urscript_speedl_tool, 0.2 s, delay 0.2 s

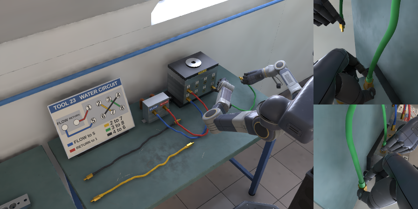R 541 1162 1528, -41 58 70, -81 12 -57, 4, tips 16 34 124, 15 60 126, 7 46 63, -10 43 55, -22 42 51. L 351 1164 1447, -52 60 61, -81 -12 -57, 13, tips 15 -28 124, 15 -67 126, 6 -43 70, -10 -40 63, -22 -40 57. Base. Camera 1220, 0 67 75, 100 0 0

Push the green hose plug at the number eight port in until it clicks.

speedl(in_tool([0.000, 0.000, 0.000, 0.00, 0.00, 0.00]), a=5) # right
rq_move(255) # right
set_thumb([0.000, 0.000, 0.000]) # right
set_index([0.000, 0.000, 0.000]) # right
set_middle([0.000, 0.000, 0.000]) # right
set_ring([0.000, 0.000, 0.000]) # right
set_little([0.000, 0.000, 0.000]) # right
speedl(in_tool([0.018, -0.006, -0.013, -0.01, -0.04, 0.00]), a=5) # left
rq_move(223) # left
set_thumb([0.000, 0.000, 0.000]) # left
set_index([0.000, 0.000, 0.000]) # left
set_middle([0.000, 0.001, 0.005]) # left
set_ring([0.000, 0.000, 0.000]) # left
set_little([0.005, 0.002, 0.008]) # left
set_base([0.000, 0.000, 0.00])
